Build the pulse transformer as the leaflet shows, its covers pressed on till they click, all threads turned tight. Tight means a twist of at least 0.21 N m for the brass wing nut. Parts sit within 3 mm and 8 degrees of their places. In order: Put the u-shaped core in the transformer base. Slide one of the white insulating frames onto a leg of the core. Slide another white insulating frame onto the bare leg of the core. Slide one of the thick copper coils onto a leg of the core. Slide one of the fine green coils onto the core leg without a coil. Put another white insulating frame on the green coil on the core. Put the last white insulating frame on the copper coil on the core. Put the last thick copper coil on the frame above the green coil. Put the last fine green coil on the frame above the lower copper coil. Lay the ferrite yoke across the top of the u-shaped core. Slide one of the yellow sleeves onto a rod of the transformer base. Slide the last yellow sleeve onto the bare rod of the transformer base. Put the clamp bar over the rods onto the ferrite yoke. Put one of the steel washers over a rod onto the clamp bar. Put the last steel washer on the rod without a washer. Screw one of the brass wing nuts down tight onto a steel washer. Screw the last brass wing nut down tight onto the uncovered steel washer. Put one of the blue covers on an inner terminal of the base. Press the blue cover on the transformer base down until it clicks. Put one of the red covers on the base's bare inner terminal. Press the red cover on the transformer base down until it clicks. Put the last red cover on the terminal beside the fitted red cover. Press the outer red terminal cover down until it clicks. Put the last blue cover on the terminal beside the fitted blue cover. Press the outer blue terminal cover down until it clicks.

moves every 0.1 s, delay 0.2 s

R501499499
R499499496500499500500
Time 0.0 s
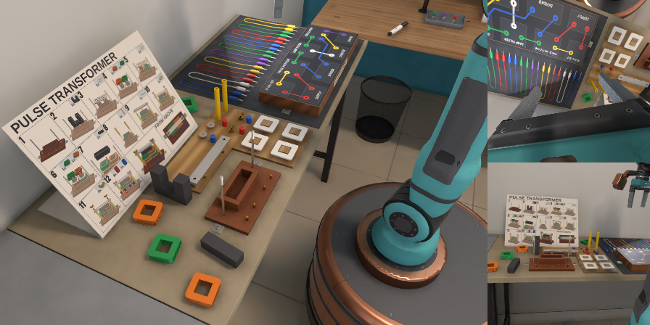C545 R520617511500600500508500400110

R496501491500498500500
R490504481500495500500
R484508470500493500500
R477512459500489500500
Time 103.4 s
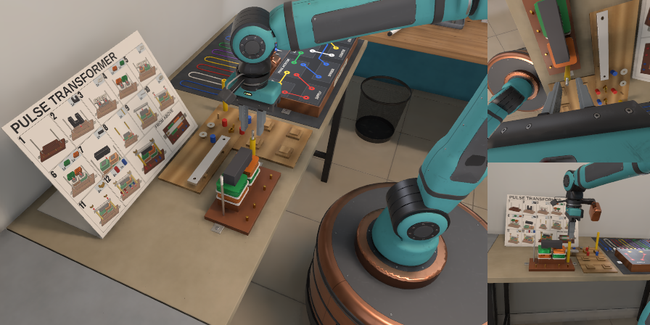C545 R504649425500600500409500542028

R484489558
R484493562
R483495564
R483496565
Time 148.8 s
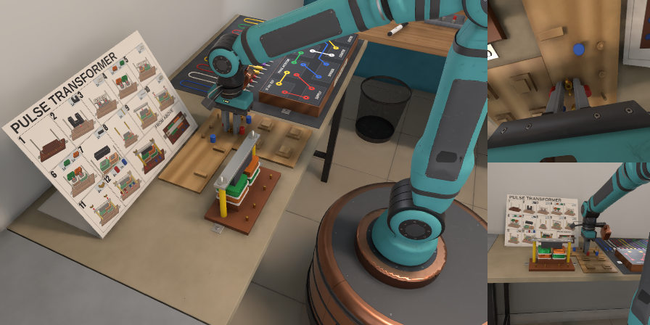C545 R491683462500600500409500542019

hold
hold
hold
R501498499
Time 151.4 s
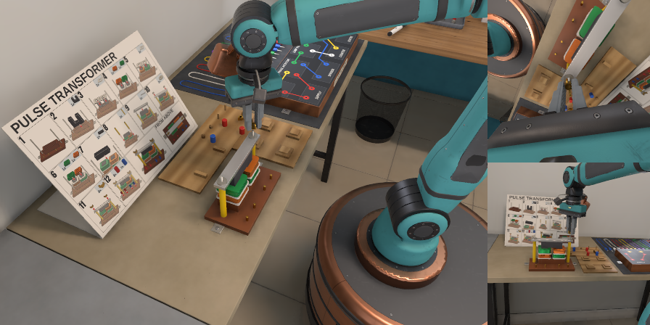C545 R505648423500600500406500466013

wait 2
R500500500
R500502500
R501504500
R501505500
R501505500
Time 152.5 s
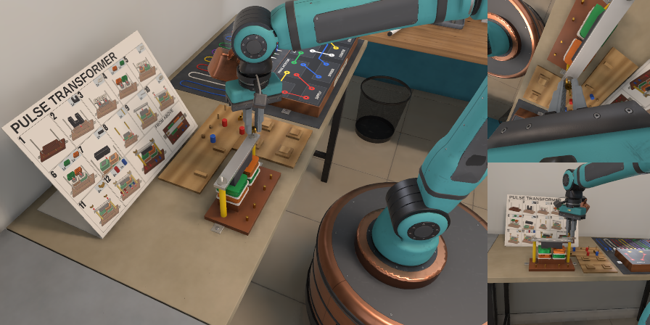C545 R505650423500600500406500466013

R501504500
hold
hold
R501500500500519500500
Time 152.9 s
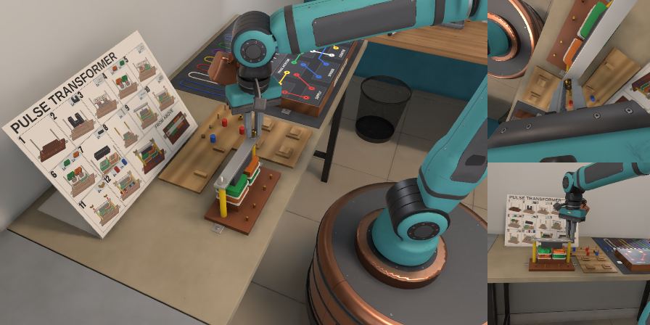C545 R505652423500600500406500466013

R501500500500539500500
R501500500500558500500
R501500500500567500500
R501500500500571500500
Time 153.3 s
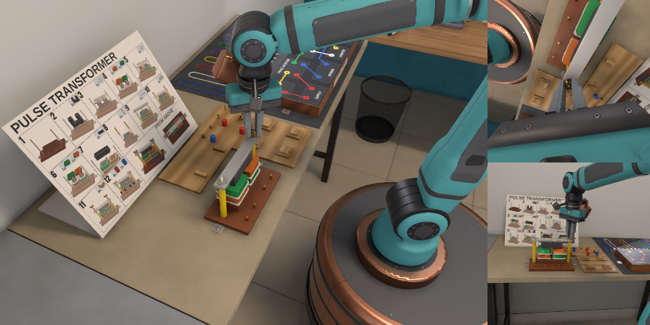C545 R505652423500600500402500482013

R501500500500571500500
R501500500500568500500
R501500500500564500500
R501500500500549500500
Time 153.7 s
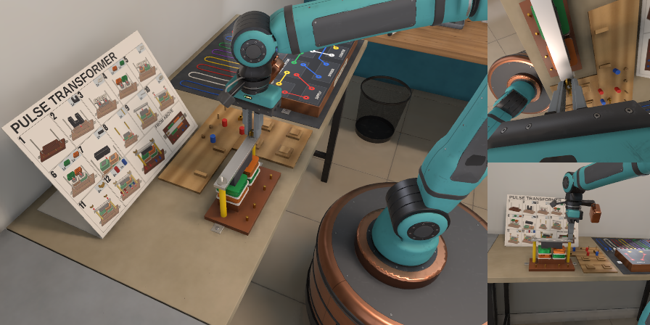C545 R505652423500600500417500556013

R501500500500529500500
hold
hold
hold
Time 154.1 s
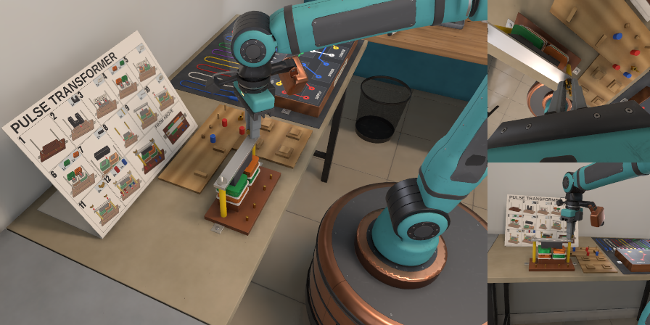C545 R505652423500600500463500593013

hold
R501500500500500500525
hold
hold
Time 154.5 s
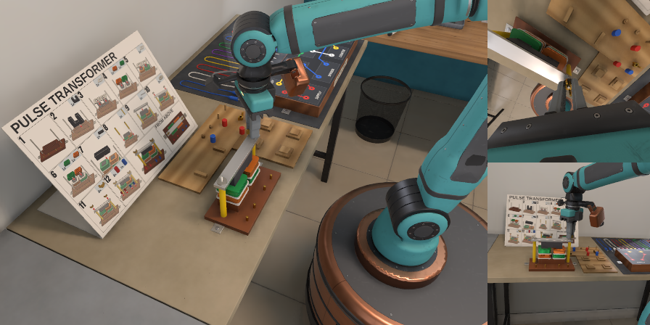C545 R505652423500600500466500594013

hold
R501499499
R502499496
R506499494500498500500
R513499497500494500500
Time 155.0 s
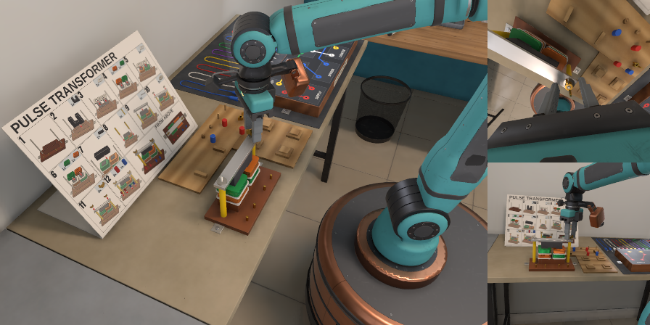C545 R505653423500600500466500594038

R519499500500489500500
R521499498500486500500
R519498493500485500500
R515499487500485500500
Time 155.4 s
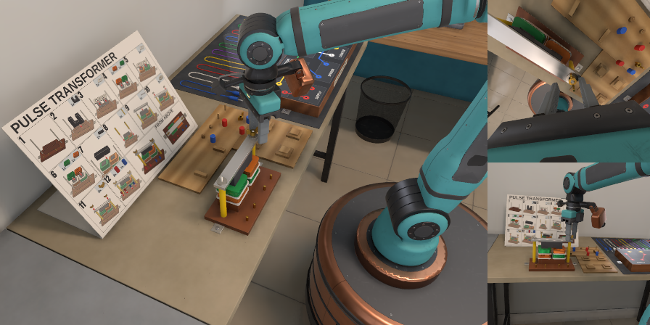C545 R509653422500600500459500591038

R510499484500485500500
R502499484500484500500
R494499485500484500500
R488499487500484500500
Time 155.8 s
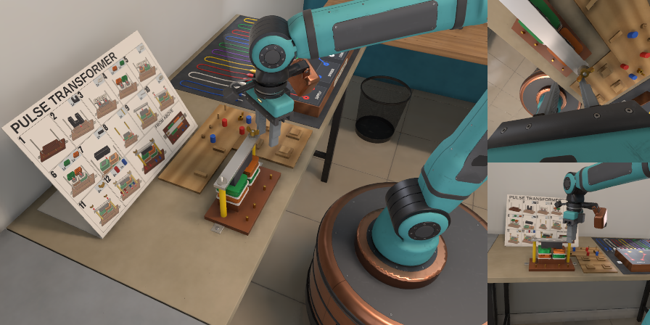C545 R513653419500600500444500583038

R486499489499484500500
R485499496499484500500
R485499504500485500500
R486499512500485501500
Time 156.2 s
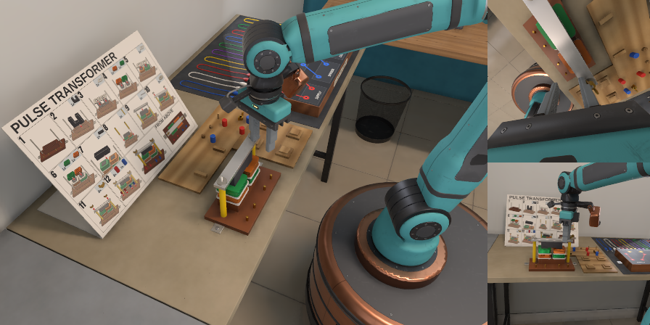C545 R509653414500600500429500571038

R490499517500485501500
R498499520500484501500
R506499522500484500500
R512499523500484500500
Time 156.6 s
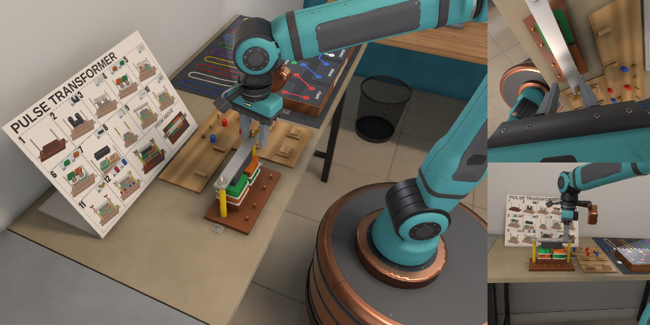C545 R505653418500600500418500557038

R515499521500485500500
R518499516501485500500
R520499508501485501500
R520499500501485500500
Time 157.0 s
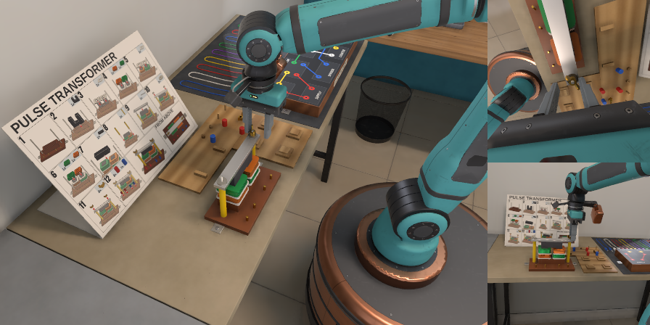C545 R508653425500600499409501541038

R518499494500484500500
R512499488500484500500
R506499484500484500500
R501499481500485500500
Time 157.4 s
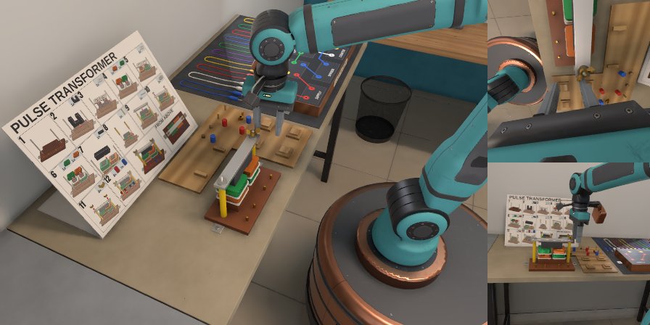C545 R514653425500600500403500524038

R497499482500485500500
R491499486500485500500
R486499493500484500500
R482500500499484500500
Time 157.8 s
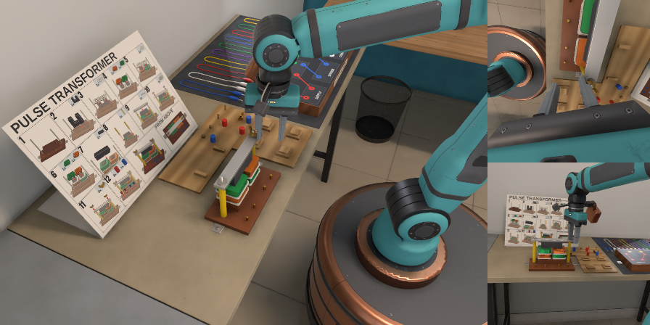C545 R514653420500600500400500507038

R482499506499484500500
R486499513500485500500
R490499519500485500500
R494499524500484501500
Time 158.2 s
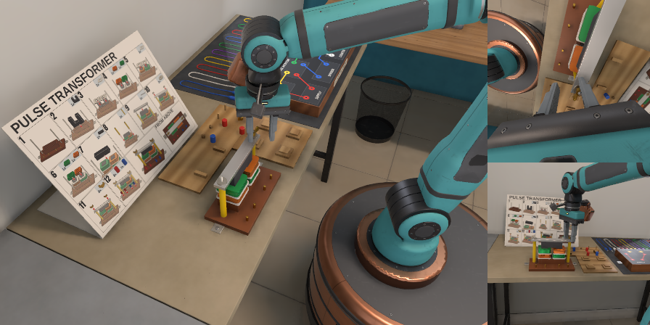C545 R509653420500600500401500489038

R497499525500484501500
R504499523500484501500
R510499518500485500500
R516499513500485500500
